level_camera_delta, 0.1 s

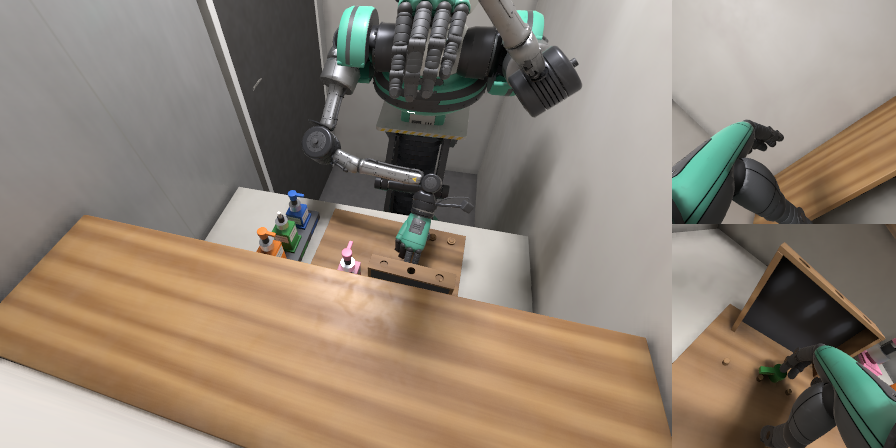R 156 817 499, -5 99 -12, -45 -13 -88, 70, tips 15 4 124, 24 90 125, 7 89 125, -10 40 66, -21 39 60. L 71 230 394, -14 87 -47, 24 50 83, 96, tips 15 12 123, 21 -106 124, 4 -106 125, -13 -107 122, -28 -104 102. Base. Camera 855, -6 78 62, 100 8 0

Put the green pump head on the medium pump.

R499502514501500500499t500500500i500497500m500500500r500500501l501500499 L500500500t500500500
